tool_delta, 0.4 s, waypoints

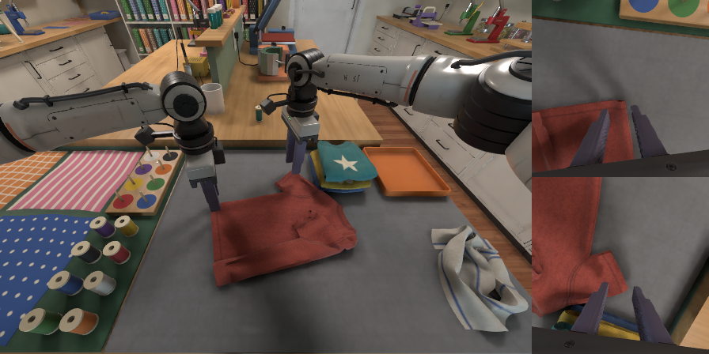R 80 390 432, 0 100 -1, -26 0 97, 41. L -129 392 304, 0 100 0, -25 0 97, 37. Base. Head 0 46. Camera 1257, 0 72 70, 100 0 0

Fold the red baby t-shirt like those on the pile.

R500502533500500500500 L501500530 B500500500 E500501
